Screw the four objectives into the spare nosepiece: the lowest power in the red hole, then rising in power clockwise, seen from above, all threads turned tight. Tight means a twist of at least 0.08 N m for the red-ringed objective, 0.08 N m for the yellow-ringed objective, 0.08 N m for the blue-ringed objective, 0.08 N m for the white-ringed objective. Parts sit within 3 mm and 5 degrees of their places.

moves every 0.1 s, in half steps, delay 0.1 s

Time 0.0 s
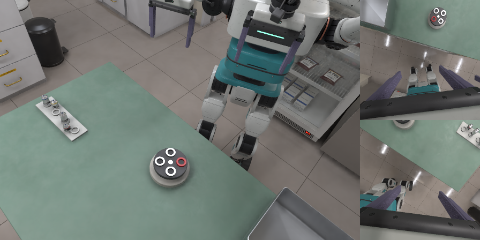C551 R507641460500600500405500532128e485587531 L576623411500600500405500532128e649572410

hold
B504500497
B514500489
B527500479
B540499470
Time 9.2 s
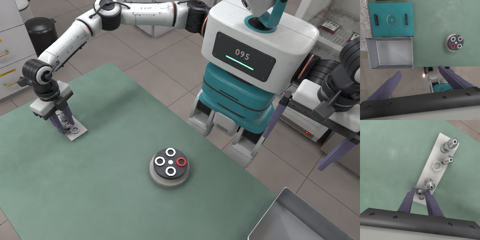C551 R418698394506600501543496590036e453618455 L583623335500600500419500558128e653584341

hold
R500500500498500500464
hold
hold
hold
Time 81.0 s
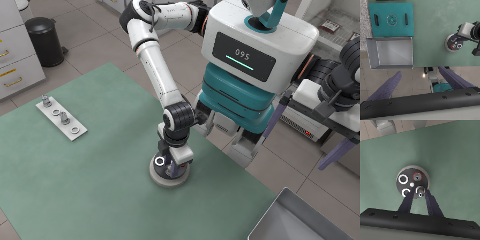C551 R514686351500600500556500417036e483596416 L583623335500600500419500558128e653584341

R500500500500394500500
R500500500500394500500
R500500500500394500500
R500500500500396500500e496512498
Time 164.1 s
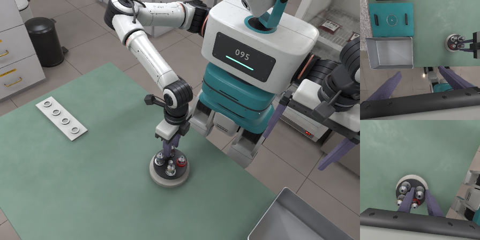C551 R513686369500600500545500589036e470600427 L583623335500600500419500558128e653584341

R500500500500396500500
R500500500500394500500
R500502500500394500500
R500500500500394500500e500508498
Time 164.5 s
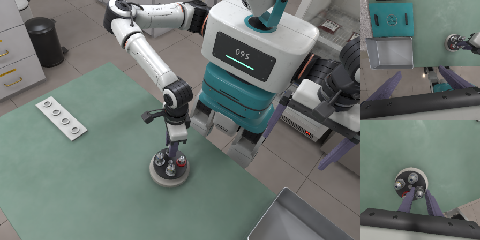C551 R513686369500600500466500594036e469603427 L583623335500600500419500558128e653584341

R500500500500394500500
R500500500500396500500
R500500500500402502500
R500500500500440502500
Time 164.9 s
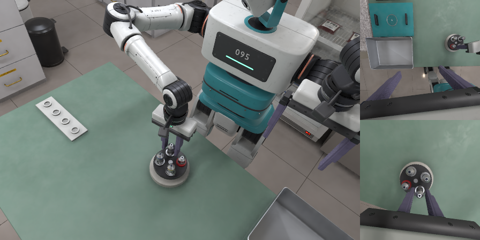C551 R513686369500600500409500541036e468606428 L583623335500600500419500558128e653584341

R502500500502480500500
hold
hold
R500500500500502500464
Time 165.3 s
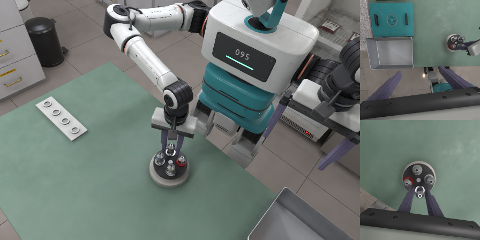C551 R514686369500600500403500524036e468607427 L583623335500600500419500558128e653584341

hold
hold
hold
R498500500
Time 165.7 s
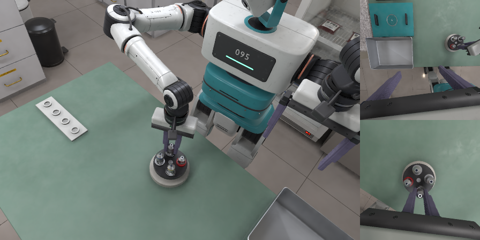C551 R514686369500600500403500525023e468607427 L583623335500600500419500558128e653584341

hold
R498500500500506500500
R498500500500544500500
R498500500500586500500e502486502
R498500500500604500500
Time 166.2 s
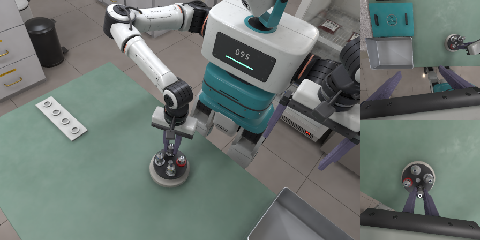C551 R514686369500600500408500538022e468607427 L583623335500600500419500558128e653584341

R498500500500606500500
R498500500500606502500
R498500502500608502500e506482500
R498500502500608500500
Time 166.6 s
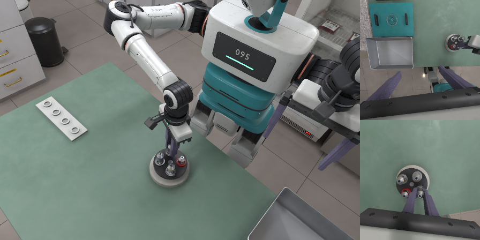C551 R514686369500600500463500593022e469604427 L583623335500600500419500558128e653584341

R496500502500606502500
R496500502500606502500
R498500502500606502500e508478500
R498500504500606502500
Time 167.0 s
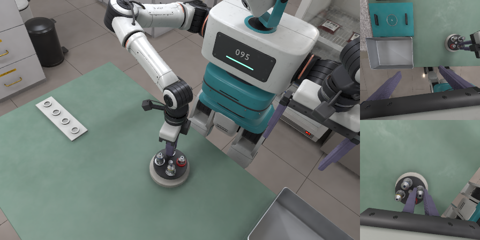C551 R514686368500600500543500590022e470601427 L583623335500600500419500558128e653584341

R498500504500606502500
R498500504500606502500e510478500
R498500504500606500500
R498500504500606500500
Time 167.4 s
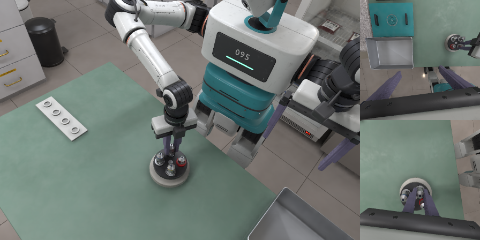C551 R514686368500600500595500531022e472597427 L583623335500600500419500558128e653584341

R498500504500606500500e514476498
R500500504500606500500
R500500504500606500500
R500500504502606500500
